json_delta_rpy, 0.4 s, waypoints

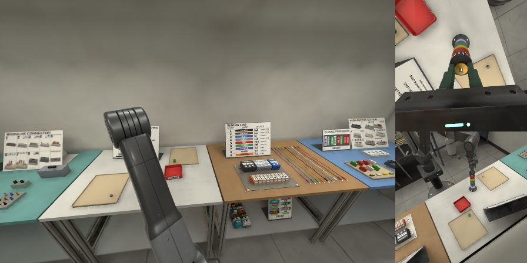R 612 279 1056, 0 0 -100, -90 43 0, 25. Camera -76 -9 1528, 89 -11 -44, -12 -99 0

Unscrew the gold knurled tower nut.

{"arm": {"position": {"x": -0.6, "y": -0.8, "z": 0.1}, "rotation": {"roll": -0.3, "pitch": -0.3, "yaw": 51.5}, "grip": 0.00}}
